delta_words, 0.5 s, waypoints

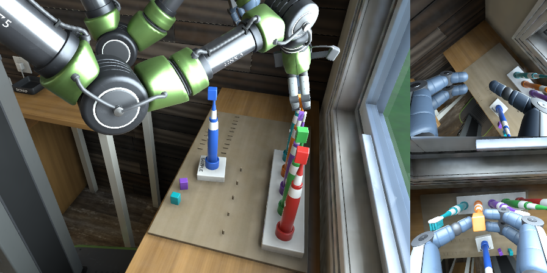R 227 373 629, 26 96 -10, -23 -4 -97, 13, tips 0 -15 129, 12 15 130, -12 15 130. L 127 275 843, 29 90 34, 52 15 -84, 33, tips 0 25 129, 12 -25 130, -12 -25 131. Base. Camera 623, 1 60 80, 100 -1 0

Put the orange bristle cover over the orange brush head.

R right 0 open 9t500495500i500505500m500505500 L right 0 open 1t500500500i500500500m500500500 B500500500
